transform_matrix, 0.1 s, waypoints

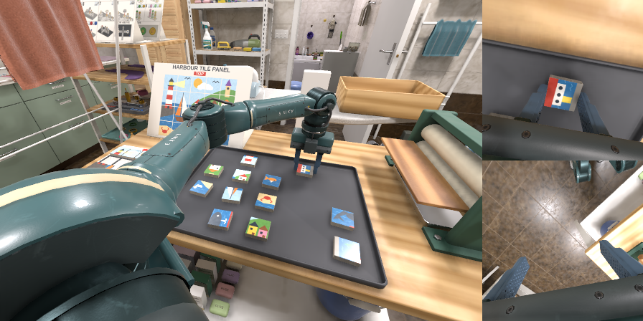R 380 -338 1098, 0 0 -100, 0 100 0, 110. L 581 320 822, 0 0 -100, 48 -88 0, 47. Base. Head 49 34. Camera 88 66 1196, 55 62 -56, 75 -66 0
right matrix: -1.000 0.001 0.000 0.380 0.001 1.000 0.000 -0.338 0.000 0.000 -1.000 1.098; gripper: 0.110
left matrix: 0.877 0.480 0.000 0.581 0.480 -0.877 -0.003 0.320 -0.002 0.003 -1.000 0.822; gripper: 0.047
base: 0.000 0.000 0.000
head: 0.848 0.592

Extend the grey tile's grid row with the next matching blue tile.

left matrix: 0.810 0.586 0.000 0.550 0.586 -0.810 -0.002 0.342 -0.001 0.002 -1.000 0.856; gripper: 0.035
head: 0.836 0.592
